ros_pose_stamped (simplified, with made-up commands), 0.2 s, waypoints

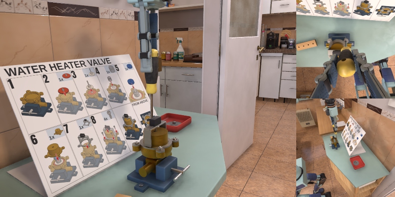R 499 193 1104, 0 0 -100, 13 -99 0, 31. Base. Camera 239 718 1157, 44 -87 -23, -90 -44 -3
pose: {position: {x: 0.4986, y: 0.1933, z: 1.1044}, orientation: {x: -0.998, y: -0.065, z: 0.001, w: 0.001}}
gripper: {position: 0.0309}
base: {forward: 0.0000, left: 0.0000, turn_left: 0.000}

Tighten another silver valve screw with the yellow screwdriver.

pose: {position: {x: 0.4986, y: 0.1933, z: 1.1014}, orientation: {x: -0.983, y: 0.182, z: 0.002, w: 0.000}}
gripper: {position: 0.0221}
base: {forward: 0.0004, left: -0.0003, turn_left: 0.000}
